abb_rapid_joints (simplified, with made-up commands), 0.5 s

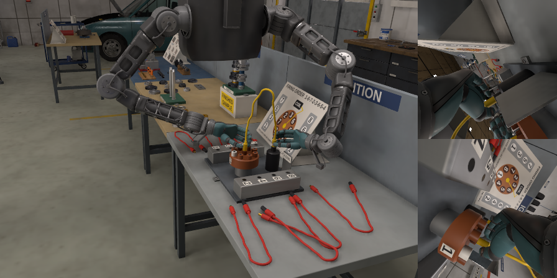R joints -3 48 -67 117 73 12 -142, 289 -4 935, 91 37 -21, -39 92 -8, 30, tips 15 24 124, 21 70 125, 4 69 125, -13 68 121. L joints 60 33 -110 67 -36 101 -42, 304 131 933, -50 -85 -16, 86 -51 4, 27, tips 15 -26 124, 21 -68 125, 4 -67 125, -12 -67 121. Torso joints 505. Base. Camera 1448 -568 1500, -87 31 -39, 33 94 2
T_ROB_R: MoveAbsJ [-3.2,48.0,-67.5,117.4,73.3,11.7,-142.4], v10, fine, tool0;
T_ROB_R: g_MoveTo 30.0;
T_ROB_R: Set_thumb [15.0,24.2,124.3];
T_ROB_R: Set_index [20.9,69.8,124.7];
T_ROB_R: Set_middle [4.1,68.7,124.9];
T_ROB_R: Set_ring [-12.7,68.3,121.5];
T_ROB_L: MoveAbsJ [60.0,32.6,-109.9,67.0,-36.3,101.1,-42.4], v10, fine, tool0;
T_ROB_L: g_MoveTo 26.6;
T_ROB_L: Set_thumb [15.0,-26.0,124.0];
T_ROB_L: Set_index [21.3,-67.9,125.2];
T_ROB_L: Set_middle [3.9,-67.3,125.4];
T_ROB_L: Set_ring [-12.3,-66.9,121.5];
Set_torso [504.9];
Set_base [0.0,0.0,0.0];

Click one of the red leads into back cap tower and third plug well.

T_ROB_R: MoveAbsJ [-5.0,49.2,-67.1,119.0,73.2,12.1,-143.3], v30, fine, tool0;
T_ROB_R: g_MoveTo 27.9;
T_ROB_R: Set_thumb [15.2,25.1,124.2];
T_ROB_R: Set_index [21.4,67.9,125.1];
T_ROB_R: Set_middle [4.1,68.3,125.5];
T_ROB_R: Set_ring [-12.8,68.9,121.4];
T_ROB_L: MoveAbsJ [60.5,33.4,-109.8,66.4,-36.4,102.5,-42.8], v30, fine, tool0;
T_ROB_L: g_MoveTo 26.3;
T_ROB_L: Set_thumb [15.3,-26.3,124.1];
T_ROB_L: Set_index [21.3,-67.1,125.2];
T_ROB_L: Set_middle [3.9,-67.0,125.8];
T_ROB_L: Set_ring [-12.4,-67.5,121.6];
Set_base [0.0,-0.1,0.0];
